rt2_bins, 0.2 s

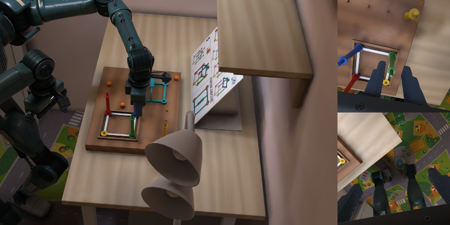R 412 -60 316, 0 0 -100, 0 -100 0, 110. L 535 223 182, 0 1 -100, 42 -91 -1, 28. Base. Camera 1065 -677 1262, -29 63 -72, 88 47 5

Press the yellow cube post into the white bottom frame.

0 128 128 128 128 128 128 0 162 134 117 128 128 128 190 128 128 128
